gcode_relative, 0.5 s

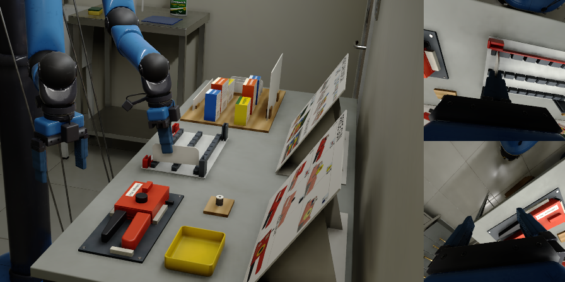R 281 -558 125, 0 -1 -100, 48 88 0, 94. L 431 -228 64, 20 -1 -98, 3 100 0, 2. Base. Camera 805 -1631 683, -17 91 -38, 98 20 6

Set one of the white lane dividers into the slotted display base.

T2 G91 G1 X-1.6 Y0.1 Z-8.6 A0.0 B1.6 C0.1 S0.0
